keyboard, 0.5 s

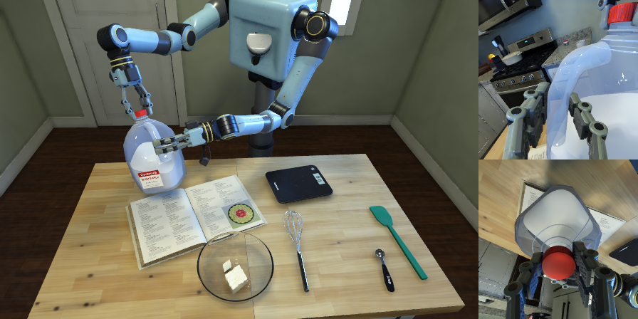R -298 496 812, 26 91 -33, 67 8 74, 37. L -238 552 724, -92 7 -38, -32 40 86, 22. Camera 804, 2 64 77, 100 -3 0

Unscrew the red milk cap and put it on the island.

R> k15 q52 j19 x9 L> x22
